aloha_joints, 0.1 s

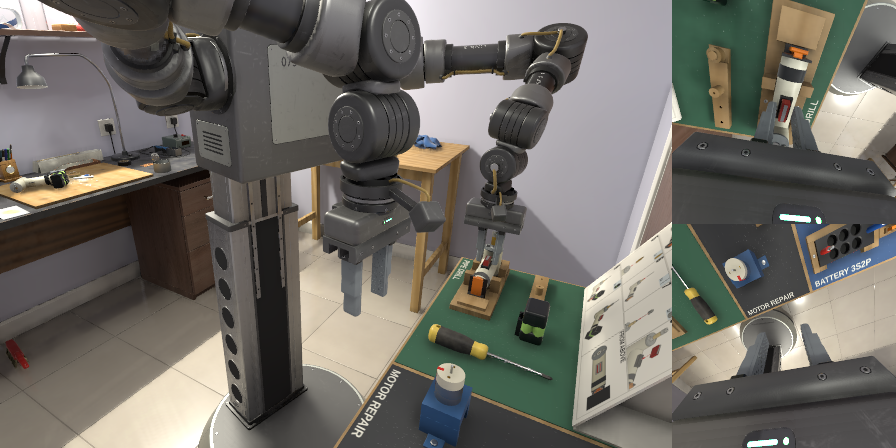R joints 111 31 -113 119 -71 10 -9, 461 -213 1010, 0 0 -100, 9 -100 0, 46. L joints 99 33 -125 124 -61 -10 -80, 413 244 878, 0 0 -100, -97 -25 0, 22. Torso joints 764. Base. Camera 744 -547 1291, -65 65 -39, 70 71 1
[1.721, 0.573, -2.182, 2.157, -1.057, -0.174, -1.396, 0.20, 1.945, 0.536, -1.968, 2.083, -1.243, 0.183, -0.152, 0.42, 0.764, 0.000, 0.000, 0.000]

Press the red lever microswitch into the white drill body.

[1.735, 0.576, -2.177, 2.169, -1.064, -0.165, -1.385, 0.20, 1.944, 0.537, -1.968, 2.086, -1.243, 0.181, -0.151, 0.42, 0.764, 0.000, 0.000, 0.000]
